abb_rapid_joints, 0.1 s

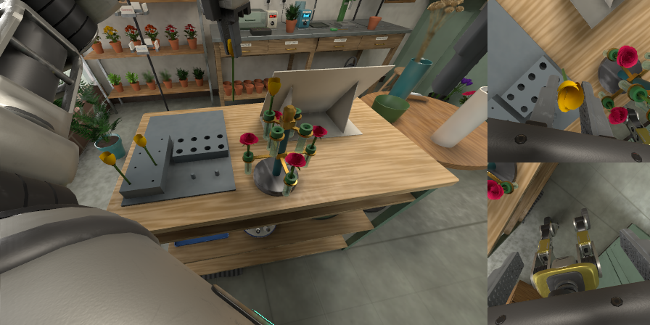R joints 145 30 -103 101 -42 97 -112, 328 -96 422, 0 0 -100, 0 -100 0, 110. L joints 110 49 -86 75 -85 99 11, 537 318 345, 22 -5 -98, -27 -96 -1, 24. Torso joints 472. Base. Head 30 48. Camera 109 39 483, 58 33 -74, 50 -87 0
T_ROB_R: MoveAbsJ [144.5,30.1,-103.5,100.9,-41.7,97.1,-111.8], vmax, fine, tool0;
T_ROB_R: g_MoveTo 110.0;
T_ROB_L: MoveAbsJ [110.1,49.2,-86.0,74.6,-84.9,99.4,10.8], vmax, fine, tool0;
T_ROB_L: g_MoveTo 23.8;
Set_torso [471.9];
Set_base [0.0,0.0,0.0];
Set_head [30.0,48.0];

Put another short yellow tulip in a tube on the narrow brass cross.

T_ROB_R: MoveAbsJ [144.5,30.2,-103.5,100.9,-41.7,97.1,-111.9], vmax, fine, tool0;
T_ROB_L: MoveAbsJ [110.6,42.2,-84.5,71.5,-83.4,100.1,9.4], vmax, fine, tool0;
T_ROB_L: g_MoveTo 22.0;
Set_base [-0.1,0.0,0.0];
